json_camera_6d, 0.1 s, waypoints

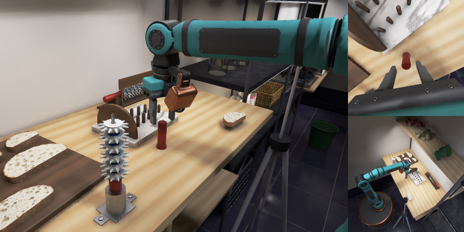R -33 5 775, -6 91 42, 82 -19 54, 52. Base. Camera 430, 6 -91 -42
{"arm": {"position": [-0.033, 0.005, 0.775], "rotation": [-0.565, -0.378, 0.733, 0.822, -0.192, 0.535], "gripper": 0.052}, "base": [0.000, 0.000, 0.000]}

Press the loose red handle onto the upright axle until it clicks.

{"arm": {"position": [-0.036, 0.059, 0.801], "rotation": [-0.557, -0.382, 0.738, 0.828, -0.185, 0.529], "gripper": 0.052}, "base": [0.000, 0.000, 0.000]}
